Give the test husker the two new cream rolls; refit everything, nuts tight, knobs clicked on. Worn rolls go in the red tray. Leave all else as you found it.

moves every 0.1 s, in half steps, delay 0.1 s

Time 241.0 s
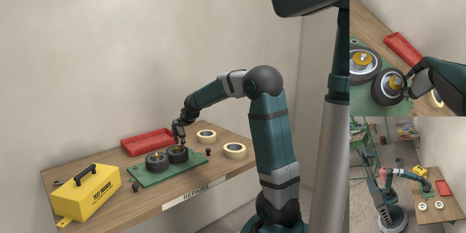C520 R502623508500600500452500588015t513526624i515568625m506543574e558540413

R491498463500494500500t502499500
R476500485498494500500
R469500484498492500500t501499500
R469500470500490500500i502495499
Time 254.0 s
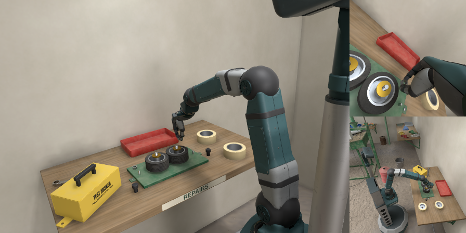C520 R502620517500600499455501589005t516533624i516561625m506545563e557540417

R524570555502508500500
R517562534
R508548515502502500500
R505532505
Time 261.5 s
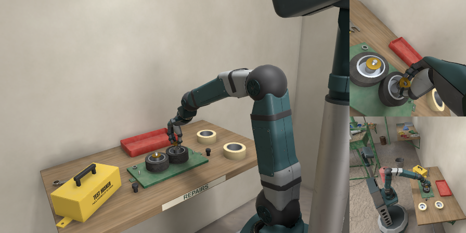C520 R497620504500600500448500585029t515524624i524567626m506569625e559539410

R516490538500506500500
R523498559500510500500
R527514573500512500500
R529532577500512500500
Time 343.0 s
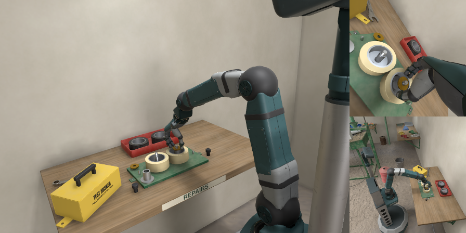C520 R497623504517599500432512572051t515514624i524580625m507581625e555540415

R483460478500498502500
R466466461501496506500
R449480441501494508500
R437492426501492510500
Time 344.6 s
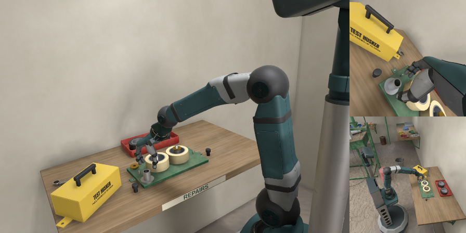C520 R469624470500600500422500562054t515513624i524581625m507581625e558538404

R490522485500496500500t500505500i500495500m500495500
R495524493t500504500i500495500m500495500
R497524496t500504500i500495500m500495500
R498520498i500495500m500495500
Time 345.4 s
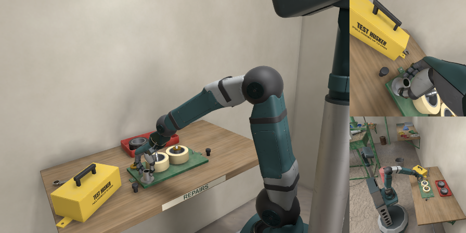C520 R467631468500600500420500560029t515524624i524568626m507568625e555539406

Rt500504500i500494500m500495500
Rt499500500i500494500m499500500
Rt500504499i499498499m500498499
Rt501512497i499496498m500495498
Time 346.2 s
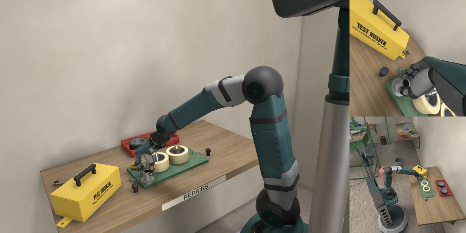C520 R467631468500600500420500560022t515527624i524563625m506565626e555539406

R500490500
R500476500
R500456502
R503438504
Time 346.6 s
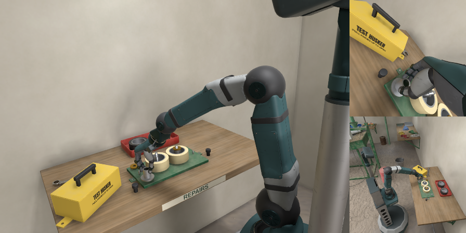C520 R467628468500600500420500560022t515527624i523563625m506565625e556539405

R506420513500504500500t501516496i499492497m500492497
R510414525500506500500t501517495i499491497m500491497
R516422538500508500500t501519495i499490497
R521440547500510500500
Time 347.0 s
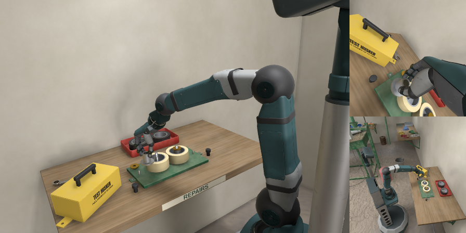C520 R468611472500600500422500563021t515527624i524562625m506564625e560538402

R525466557500514500500
R527488563500514500500m500490496
R525510561500514500500
R524528553500512500500
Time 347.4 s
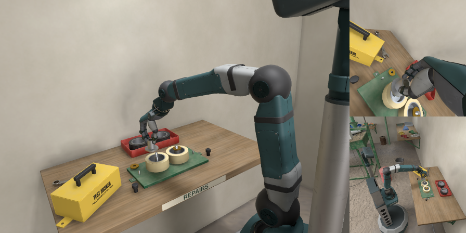C520 R473605484500600500429500570021t515527624i524562625m506565625e559538404

R517536536
R509534517
R505520505
R502506502500500500500
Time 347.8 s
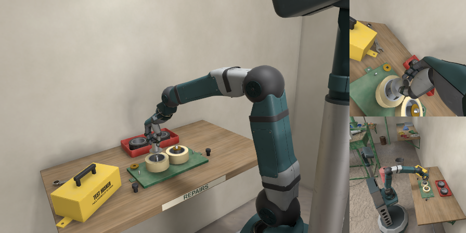C520 R476612490500600500432500573021t515527624i524562625m506565625e557539408

hold
hold
R498502502
R499504504
R498508502
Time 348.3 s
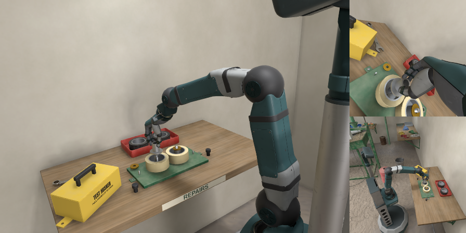C520 R476612490500600500432500573021t515527624i524562625m506565625e556539408

R500510500
R500514500
R500516500
R500516500
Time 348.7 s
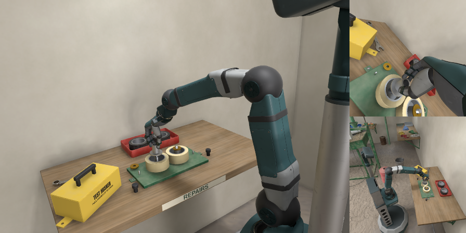C520 R475614490500600500432500573021t515527624i524562625m506565625e556539409

R500516500
R500514500
R500512500
R500508500
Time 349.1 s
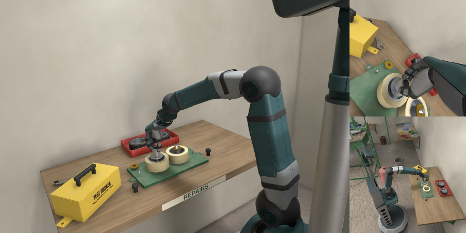C520 R475618490500600500432500573021t515527624i524562625m506565625e555539410

hold
hold
hold
R502508500
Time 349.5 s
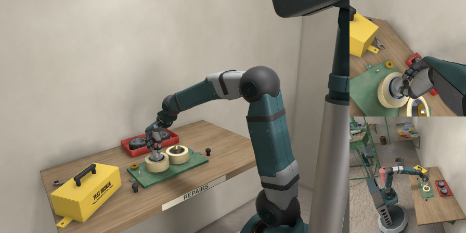C520 R475619490500600500432500573021t515527624i524562625m506565625e555539410

R502518500
R500524500
R500526500
R500524500
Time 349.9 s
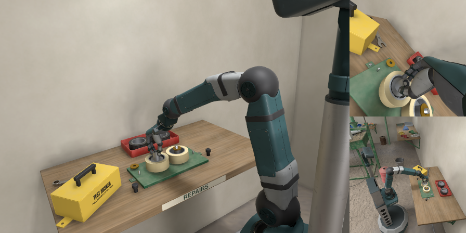C520 R475623490500600500432500573021t515527624i524562625m506565625e554540411

R500520500
R500514500
R500508500
Rt502519494
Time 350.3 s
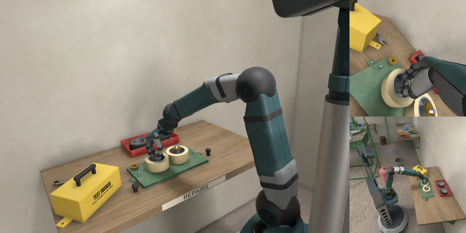C520 R475627490500600500432500573021t515527624i524562625m506565625e553540412

hold
R500500500
hold
Rt501515496i498493498m500493497
Rt500505499i499498499m500497499
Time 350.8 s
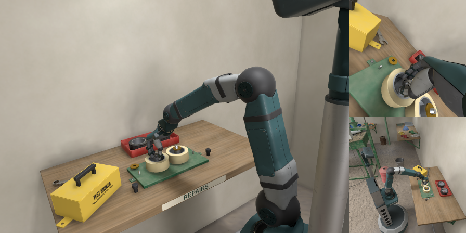C520 R475627490500600500432500573021t515527624i524562625m506565625e553540412

R500502500t500499500i500501500m500501500
Rt500497500i501503500m500503500
R500498500t500496500i500504500m500504500
R500490500i500503500
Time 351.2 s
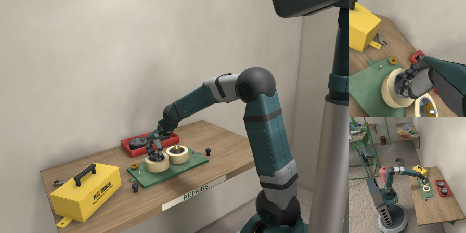C520 R475627490500600500432500573025t515525624i524564625m506566625e553540412

R500480500t500499500i500504500m500502500
R500470500t500501500i500503500
R496462501
R482466505500498502500
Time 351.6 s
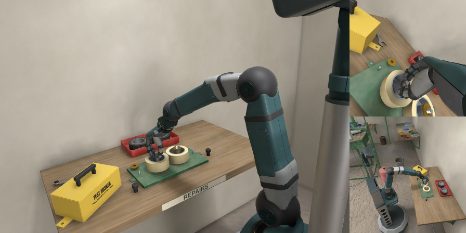C520 R475624490500600500432500573031t515523624i524569625m506569625e554540411

R464476505500496500500
R441492511500492500500
R425508513500490500500
R425530511500490500500
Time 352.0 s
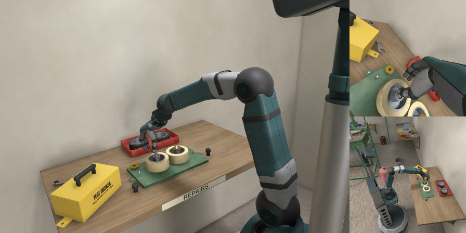C520 R468618492500600500430500571031t515523624i524569625m506570625e550541413

R434544508500492502500
R456548502500496502500
R476546502
R490528499
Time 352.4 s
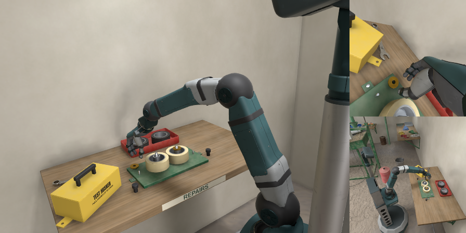C520 R454626493500600500426500567031t515523624i524569625m506570625e540545421

R496510499
hold
hold
R495508493500498500500t500495500i500506500m500506500
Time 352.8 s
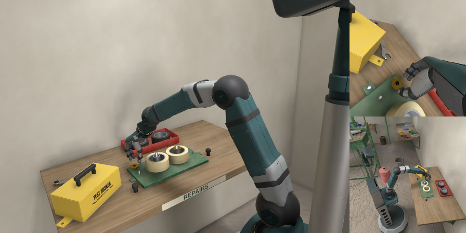C520 R453630493500600500426500567031t515523624i524569625m506570625e539546422

R488516486500496500500t500493500i500507500m500507500
R488522488500496500500
R493524493500496500500t500497500
R497524496
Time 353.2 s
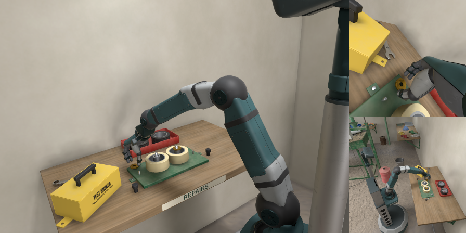C520 R451633491500600500424500566043t515518624i524576625m506576625e538547422

R500520498
R500512500500500500500
hold
hold
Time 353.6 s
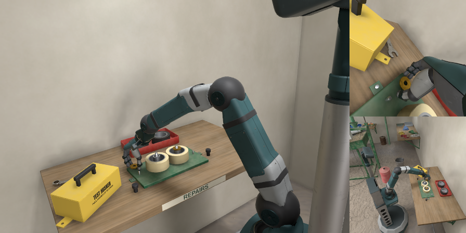C520 R451637491500600500424500565045t515517624i524576625m506577625e536547423

hold
Rt500506500i500495500m500495500
hold
Rt500505500i500495500m500495500
Rt500504500i500495500m500495500
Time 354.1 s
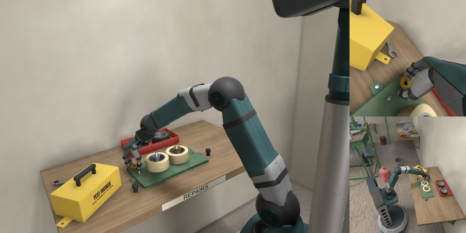C520 R451637491500600500424500565035t515522624i524572625m506572625e536547423

Rt500501500i500495500m500495500
Rt500499500i500495500m500500499
Rt500504499i499499499m500498499
Rt501511498i499498499m500496499
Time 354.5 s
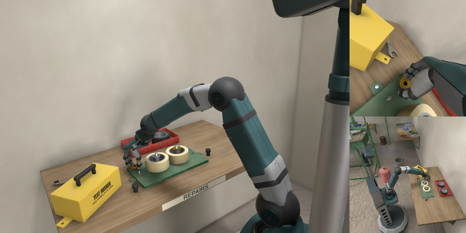C520 R451637491500600500424500565033t515521625i524567626m506570625e536547423

Rt501513498i499497499m500495499
Rt501511498
R500494500i499495499m500494498
R500484500
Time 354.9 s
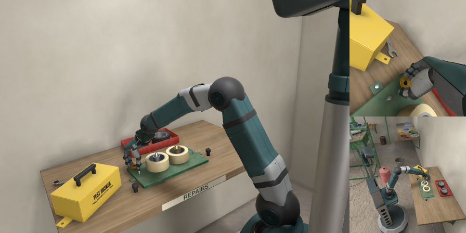C520 R451637491500600500424500565031t515524624i524569625m506570625e536547423

R504466499t500510498
R510448501
R526436498500504500500t500511498i500494499
R546430497500506500500
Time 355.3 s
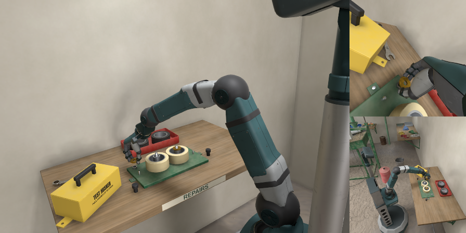C520 R453629491500600500424500565030t515524624i524569625m506570625e539546421

R566436498500508500500m500494498
R583452498500512500500t501512497m500493498
R581472498498512500500t501513497
R568494498498510498500t501514497i498493499
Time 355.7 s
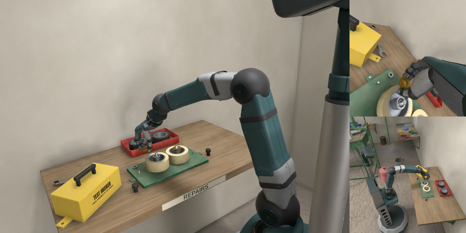C520 R467617490499600501429499571030t515524624i525568625m506569625e550541414

R546514499500506498500i498493498
R524526500
R510522503500502500500i499493498
R504512501
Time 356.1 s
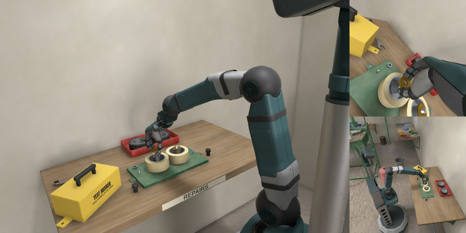C520 R476620490500600500432500573030t515524624i524568625m506569625e555539410

hold
hold
hold
R498502502500500498500
R498504502
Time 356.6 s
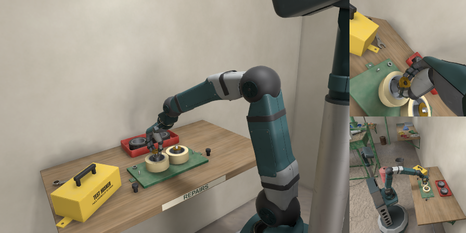C520 R476621490500600500432500574030t515524624i524568625m506569625e555539410

R500506502
R500506500
R500508500500500500500
R500508500
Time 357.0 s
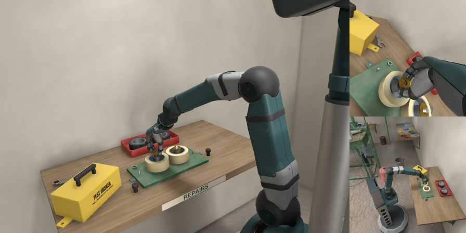C520 R476622490500600500432500574030t515524624i524568625m506569625e554540410

R500510500
R500510500
R500510500
R500510500
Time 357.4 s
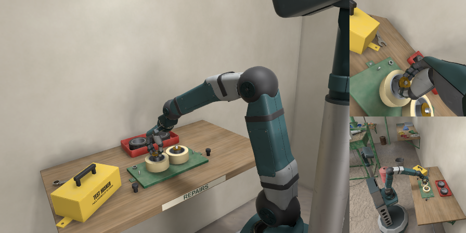C520 R476624490500600500432501574030t515524624i524568625m506569625e554540411

R500508500
R500506500
hold
hold
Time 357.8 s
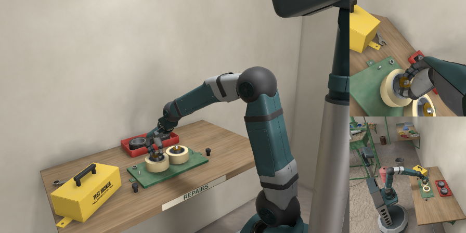C520 R476626490500600500432500574030t515524624i524568625m506569625e553540412

R500500500
hold
Rt501510498i500495499m500494498
R500502500t500504500i500498500m500498500
Rt500499500i500501500m500501500
Rt500497500i499503500m500503500
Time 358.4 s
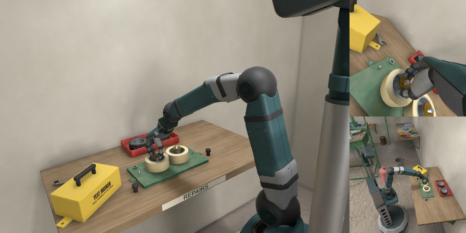C520 R476626490500600500432500574031t515523625i524568625m506569625e553540412

R500498500t500496500i500505500m500505500
R500492500t500494500i500508500m500507500
R500484500t500496500i500505500m500505500
R500476500i500503500m500502500
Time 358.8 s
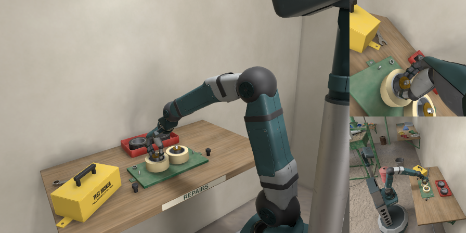C520 R476625490500600500432500574041t515518625i524574626m506575625e553540411

R500472500
R500480500
hold
hold
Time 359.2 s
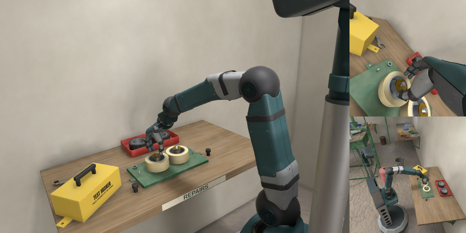C520 R476620490500600500432500574045t515516625i524577625m506577625e555539410

hold
Ri499502500m500499500
Rt500493501i498509501m499489495
Rt500483501i495519501m499475479
Rt500476499i494521499m500470460
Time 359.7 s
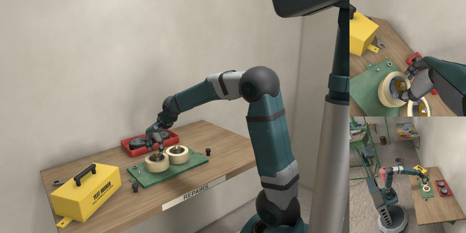C520 R476620490500600500432500574049t515512625i522583626m506569622e555539410

Rt501479497i494518497m500482462
Rm501493476
Rm501499489
Rm501499494
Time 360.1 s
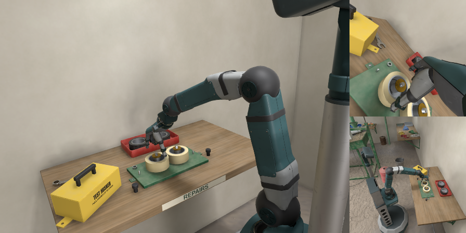C520 R476620490500600500432500574071t515489623i516605624m506544579e555539410

hold
hold
hold
R510488511500502500500t500511502i500495502
R522478523500506500500t500518502i500489502
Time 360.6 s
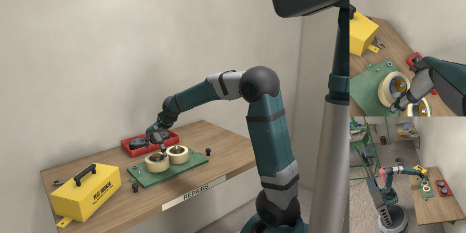C520 R476620490500600500432500574072t516488623i516606624m507544575e555539410

R536476541500512500500i499489501
R549484557500516500500t499511500i499488500
R558492566500518500500t500511500i500490500
R563498568500518500500t499506500i500489500
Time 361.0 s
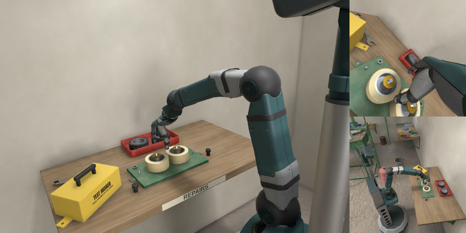C520 R482616499500600500438500579047t515506625i515592626m507543575e555540411

R563504570500518500500t500505500i500489500
R563510570500518500500t500503500i500496500
R563518570502518500500i500496500
R563526568502516500500t500502500
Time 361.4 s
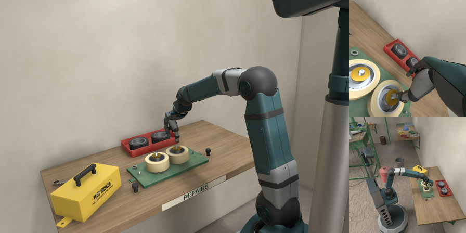C520 R495617513500600499450501587033t515513625i515579626m507543575e555541417

R558538562500514500500t500500499
R550548553500514500500t501506499i501493499m500500498
R536550537t500502500i500500499m499500500
R523548519502504500500i500502500
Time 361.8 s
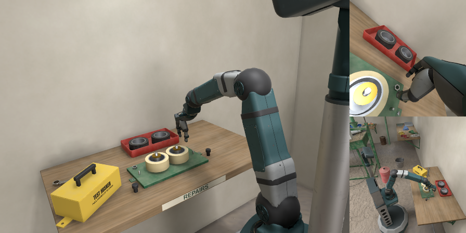C520 R506625526500600499460501592029t515516624i515575625m507544574e554543425

R511530508m500500501
R505510503
R502500500500500500500
hold
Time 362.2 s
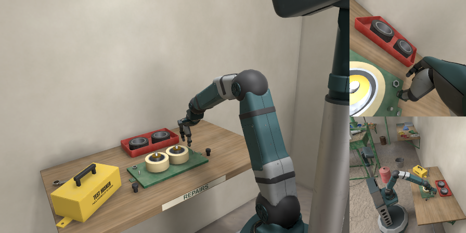C520 R509631529500600500462500593029t515517624i515577625m506543574e554545428

R500500500t500506500i500495500
R491506495500498500500
R484514490t500505500i500495500
R486522490500498500500t500505500i500495500
R493526493500498500500t500504500i500495500
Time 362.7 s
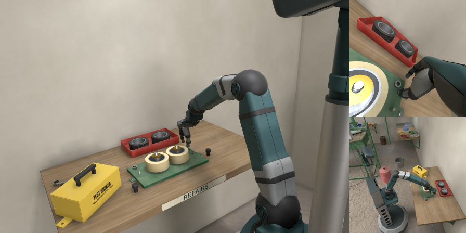C520 R507632528500600500461500592021t515522625i515573625m506543574e553545428

R495524497t500504500i500495500
R498518498t500505500i500495500
R500510500t500505500i500495500
Rt500505500i500495500
